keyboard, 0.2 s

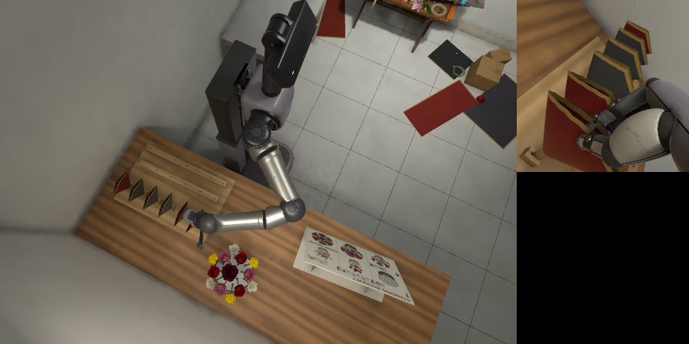R -257 1245 91, -1 100 -3, -90 0 43, 3, tips 16 28 104, 18 45 106, 2 42 104, -10 40 102. Base. Camera 1427, 1 97 23, 100 -1 0

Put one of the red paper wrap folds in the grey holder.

> d1 r12 x3 middle 0 1 1 ring 0 1 0
